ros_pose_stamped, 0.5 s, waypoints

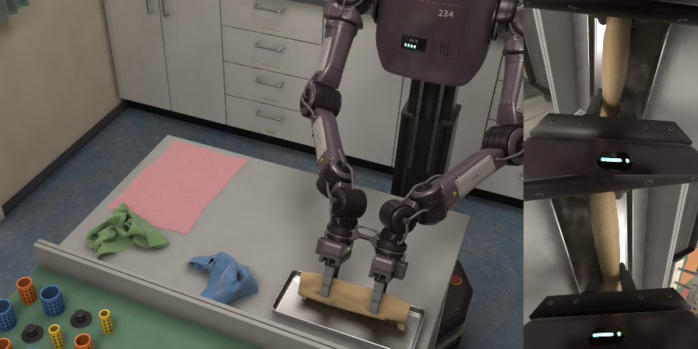R 695 -45 891, 52 0 -85, 85 0 52, 29. L 696 71 891, 53 0 -85, -85 0 -53, 28. Base. Camera 1717 273 2069, -71 -33 -62, -42 91 -1
right_pose: {position: {x: 0.6951, y: -0.0447, z: 0.8909}, orientation: {x: 0.682, y: 0.679, z: 0.191, w: 0.194}}
right_gripper: {position: 0.0286}
left_pose: {position: {x: 0.6959, y: 0.0710, z: 0.8907}, orientation: {x: -0.679, y: 0.681, z: -0.193, w: 0.193}}
left_gripper: {position: 0.0277}
base: {forward: 0.0000, left: 0.0000, turn_left: 0.000}

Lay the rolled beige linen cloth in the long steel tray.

right_pose: {position: {x: 0.7156, y: -0.0451, z: 0.8698}, orientation: {x: 0.681, y: 0.675, z: 0.200, w: 0.201}}
right_gripper: {position: 0.0244}
left_pose: {position: {x: 0.7170, y: 0.0716, z: 0.8698}, orientation: {x: -0.677, y: 0.681, z: -0.199, w: 0.198}}
left_gripper: {position: 0.0234}
base: {forward: 0.0001, left: 0.0000, turn_left: 0.000}
